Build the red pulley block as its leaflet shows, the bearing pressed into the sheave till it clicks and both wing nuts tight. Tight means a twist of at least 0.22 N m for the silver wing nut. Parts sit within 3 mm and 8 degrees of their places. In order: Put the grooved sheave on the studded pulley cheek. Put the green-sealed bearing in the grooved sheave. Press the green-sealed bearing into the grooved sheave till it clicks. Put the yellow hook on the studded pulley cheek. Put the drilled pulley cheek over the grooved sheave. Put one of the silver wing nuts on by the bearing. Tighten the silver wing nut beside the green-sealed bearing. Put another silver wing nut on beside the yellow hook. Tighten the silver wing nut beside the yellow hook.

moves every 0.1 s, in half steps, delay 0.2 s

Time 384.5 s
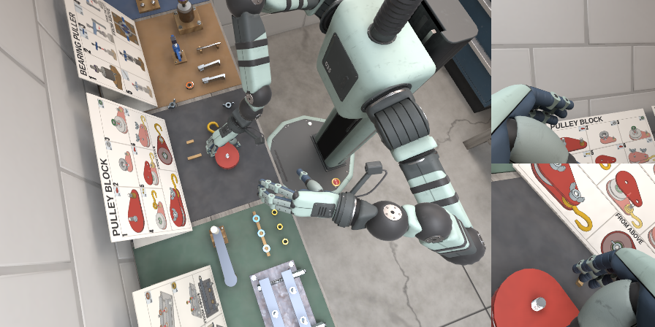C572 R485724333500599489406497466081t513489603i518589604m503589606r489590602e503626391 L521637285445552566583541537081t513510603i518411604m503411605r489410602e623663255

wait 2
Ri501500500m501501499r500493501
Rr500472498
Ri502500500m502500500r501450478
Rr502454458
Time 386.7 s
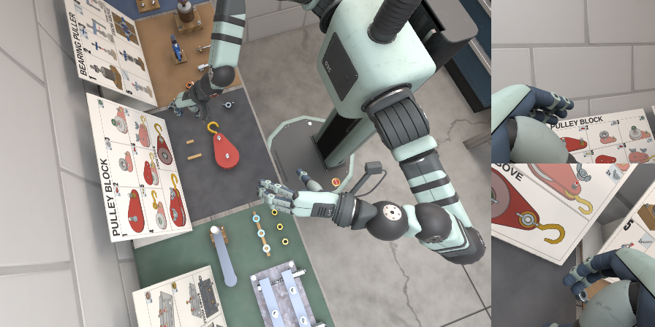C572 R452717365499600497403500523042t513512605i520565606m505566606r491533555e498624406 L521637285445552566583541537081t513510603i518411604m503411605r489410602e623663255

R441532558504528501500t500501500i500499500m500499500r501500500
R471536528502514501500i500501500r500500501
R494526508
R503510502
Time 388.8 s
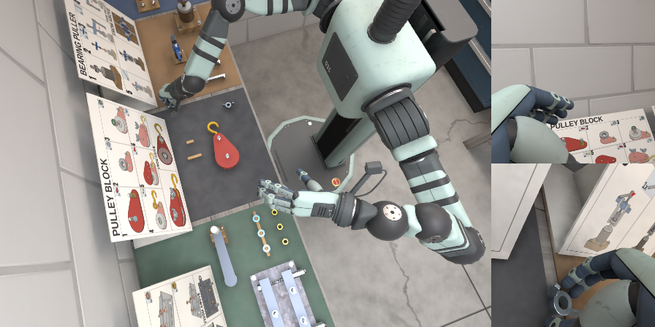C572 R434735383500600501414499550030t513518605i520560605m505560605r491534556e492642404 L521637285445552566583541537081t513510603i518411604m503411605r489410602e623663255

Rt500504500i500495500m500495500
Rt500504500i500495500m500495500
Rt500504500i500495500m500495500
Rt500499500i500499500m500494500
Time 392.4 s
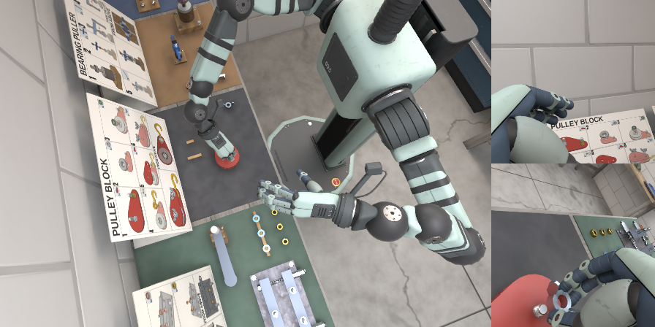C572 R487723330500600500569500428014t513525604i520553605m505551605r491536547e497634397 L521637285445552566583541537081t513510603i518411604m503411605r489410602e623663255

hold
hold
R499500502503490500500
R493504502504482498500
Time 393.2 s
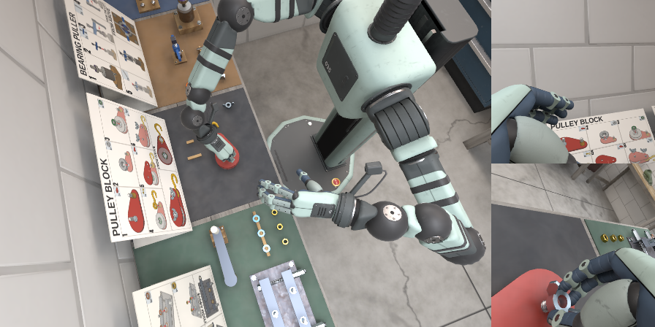C572 R486726330501600502576501435014t513525604i521553606m505551605r491536547e497639394 L521637285445552566583541537081t513510603i518411604m503411605r489410602e623663255

hold
hold
Rt503510498i498492498
hold
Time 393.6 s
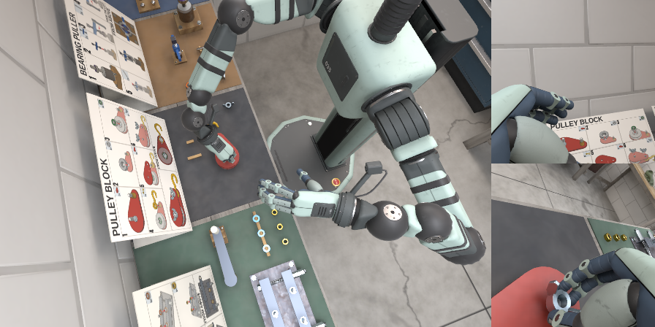C572 R486728330501600502576501435014t513525604i521553606m505551605r491536547e497640393 L521637285445552566583541537081t513510603i518411604m503411605r489410602e623663255

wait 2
R500498503500548500500
R502498501500594500500e485462559
R502498501500608500500t502511497i498492497
R502498501500610500500
R503498500500612500500t503513496
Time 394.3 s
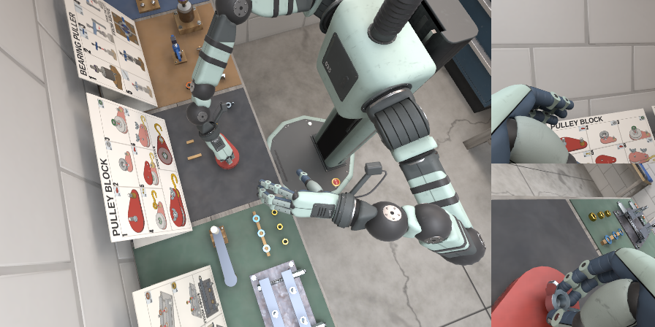C572 R486728330502600502550501413014t513525605i520553606m505550605r491536547e496636399 L521637285445552566583541537081t513510603i518411604m503411605r489410602e623663255

R503498500499602502500t504514495i499492497m500496498
R504498498499564502500t504516495i499492497
R502498497
R502498497500504500500
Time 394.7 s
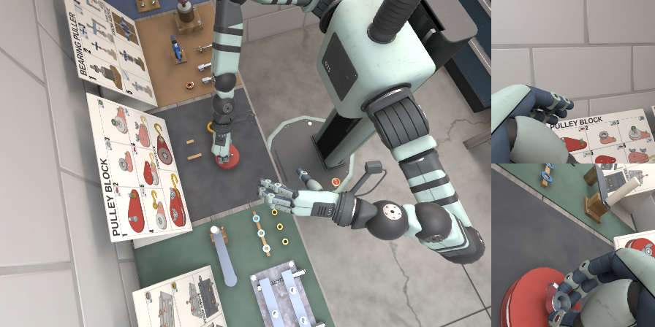C572 R486728330502600500471501404014t512524605i520552605m505550605r491536547e496630404 L521637285445552566583541537081t513510603i518411604m503411605r489410602e623663255

Rt506516496
hold
Rt505512497i499494498m500497499 L501502506
Rt501504499i499498500m500499500 L491518518493506500500
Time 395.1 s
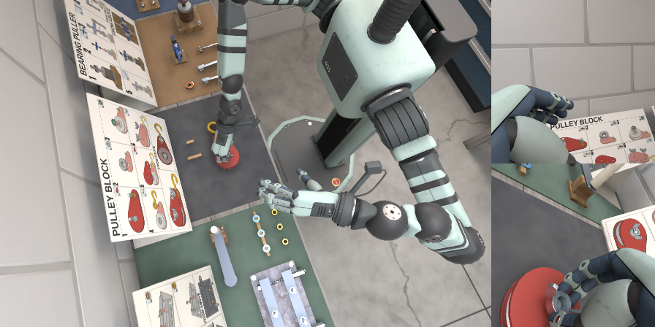C572 R486728330502600500461501408014t511524604i520551605m505550605r491536547e496629403 L521637285445552566583541537081t513510603i518411604m503411605r489410602e623663255

Rt499500500i500501500m500501500 L482538534484512501500
Rt500499500 L468560551474520501500
Ri500501500m500501500 L460574563470524500500
Rt501500500i500502500m500501500 L455580569467524500500
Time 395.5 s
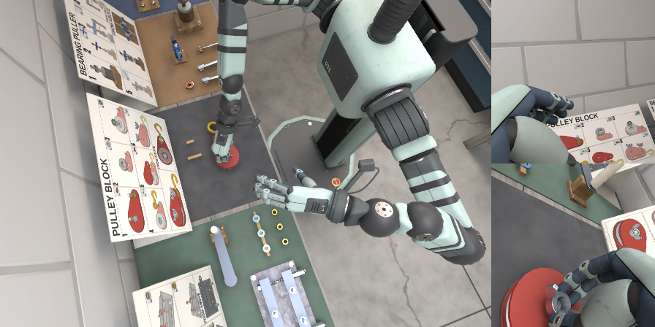C572 R486728330502600500461501408016t510523605i520552605m505551605r491536547e496629403 L519641289448555565585543531081t513510603i518411604m503411605r489410602e623662255

R502496501t501499499i500504500m500503500 L455582569469524501500
R500476503t502495499i500507500m500508500r500499502e500492510 L460584573469526501500
R499458504497500498500t503494499i500507500m500509500r500498505e501480521 L465584576467526500500
R496460512488504489500t502496500i500505500r500498506e493488542 L466584577467524500500
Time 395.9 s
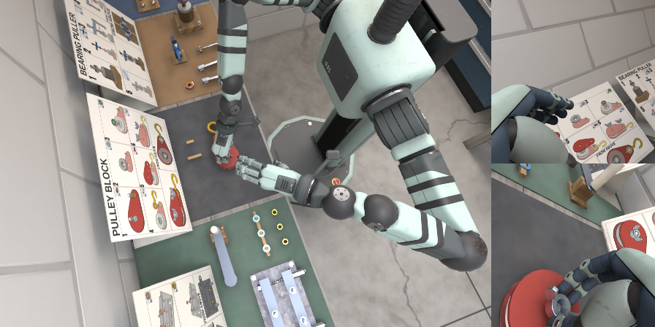C572 R486728330502600500461501408020t510520605i520554605m505552605r491536547e497629403 L509659302459570558588547504081t513510603i518411604m503411605r489410602e615653252

R493474522481506478500t501500500 L463584575467524500500
R487486530473510469500r500500504 L459584574467524500500
R483492535465512463500 L458584571469526501500
R483496539462514461500 L466590565469526501500
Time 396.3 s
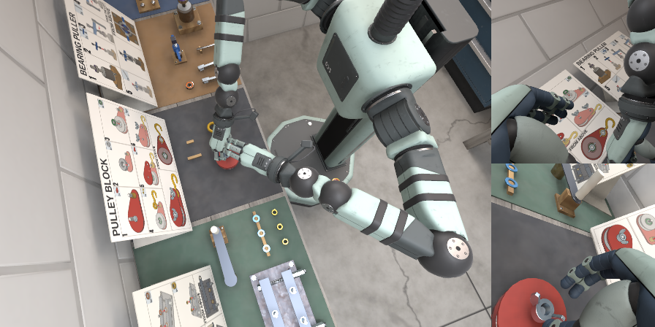C572 R485721331510599492459497409033t512515604i520561605m506561605r491534553e495627412 L501679317470584546586544476081t513510603i518411604m503411605r489410602e595640251

R481496541460516457500 L473596555466524502500e391502535
R484496541458516456500 L481600541469522501500
R485500539460514457500 L488598529474520501500
R490510530470510470500 L495574514484512501500
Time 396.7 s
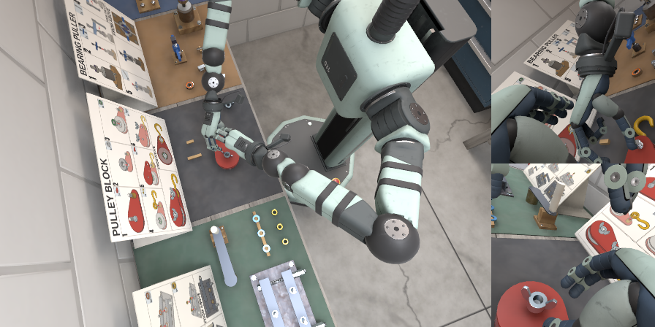C572 R482719338536586464447487416032t513517604i520561605m506561605r491534555e491639432 L492699331477593528579535450081t513510603i518411604m503411605r489410602e569635258

R494518518482506481500 L499546504
R499512504492504491500 L503520500
R503504500 L504506498500500500500
hold
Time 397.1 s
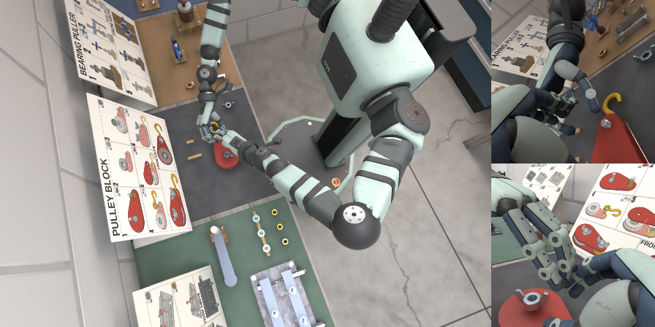C572 R480721344550565443437483424032t513517604i520561605m506561605r491534555e491653443 L490716335479596518573528438081t513510603i518411604m503411605r490409602e557640263

hold
hold
Ri499501500
hold
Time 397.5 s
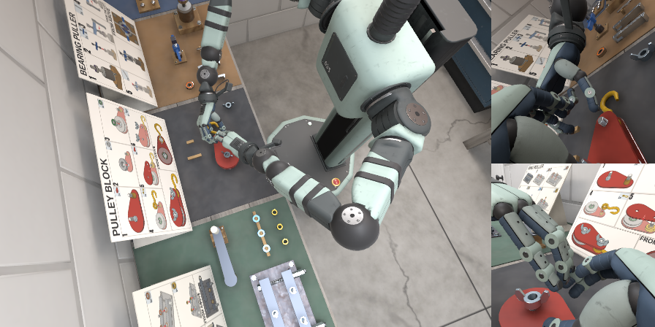C572 R480722344550564442436483425032t513517604i520561605m506561605r491534555e491654443 L491717334479596518573528438081t513510603i518411604m503411605r490409602e557641263

R503498500 L503498500
hold
Ri501499500
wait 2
Lt504498501i500498499
Lt528480501i501489495m500493499r500498499
Lt548455491i503481490m500482495r499492497
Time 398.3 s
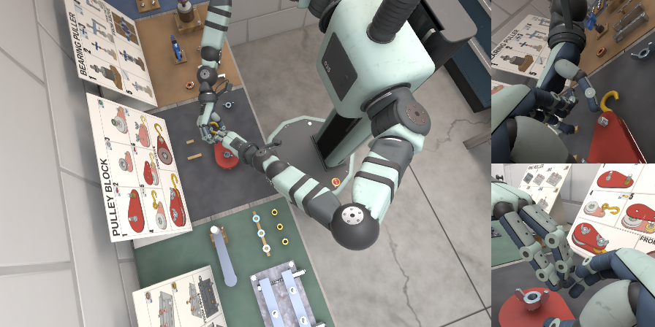C572 R480722344550564442436483425032t513517604i520561605m506561605r491534555e491654443 L491717334479596518573528438081t513510603i518411604m503411605r490410602e557641263

Lt544433474i504472480m500473490r497478488
Lt513426461i503480484m500474487r496476486
Lt487444467i502488488m500480486r496478484
Li501496495
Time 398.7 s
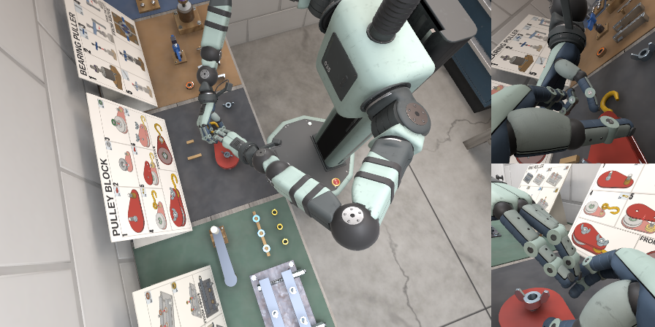C572 R480722344550564442436483425032t513517604i520561605m506561605r491534555e491654443 L491717334479596518573528438065t561470596i520393594m503392601r489400598e557641263

Lt492491494i500501501m500496496r499495495
Lt497503503i495518514m500517512r500507505
Lt495516510i492545522m500557517r502542519
Lt485528510i493564516m501583490r505577501
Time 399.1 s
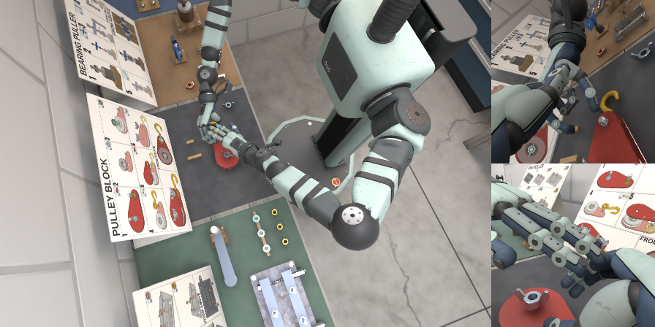C572 R480722344550564442436483425032t513517604i520561605m506561605r491534555e491654443 L491717334479596518573528438025t551416564i522384587m503373587r485379583e557641263

Lt475536502i498556504m502566465r505574468
Lt476531496i501532497m501532460r504542456
Lt484520494i501511498r502511470
Lt492510498i500501500
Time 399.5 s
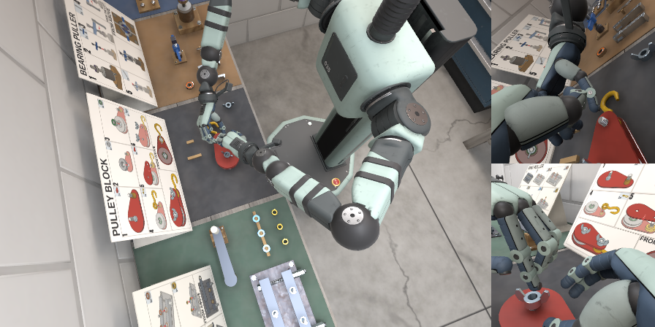C572 R480722344550564442436483425032t513517604i520561605m506561605r491534555e491654443 L491717334479596518573528438000t536441574i513447608m504456585r490455586e557641263

Lt493506497i499496501
Rt500503500i500497500m500497500 Lt494503496r500500499
Rt500504500i500495500m500495500 Lt497501498
Rt500504500 Lt499500498i500499501
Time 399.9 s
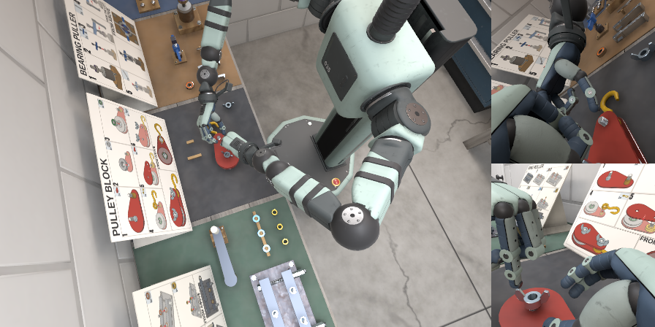C572 R480722344550564442436483425032t513517604i520561605m506561605r491534555e491654443 L491717334479596518573528438000t521462571i514459605m505463563r492466556e557641263

Rt500504500i500497500m500497500 Lt499500498
Rt500501500i500499500m500499500 Li500499500
Rt500506499i499497499m500497499r500500499
Rt500501500i500499500m500499500r501500500
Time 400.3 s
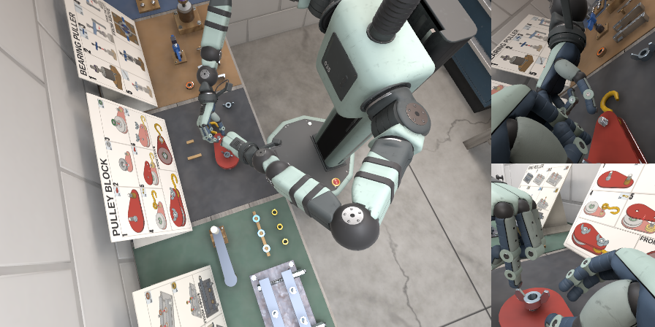C572 R480722344550564442436483425023t513521604i520556605m505556605r491534555e491654443 L491717334479596518573528438000t518463569i515460604m505464563r492466556e557641263

Rt500502500i500499500m500499500 Li500501500
R502508501t501506498i500497499m500497499r500500499 L502506497i500502500
R502524504t500499500i500501500m500501500r500500501 L502520491i500501500
R501534506500498500500t500498501 L500530490i500499500
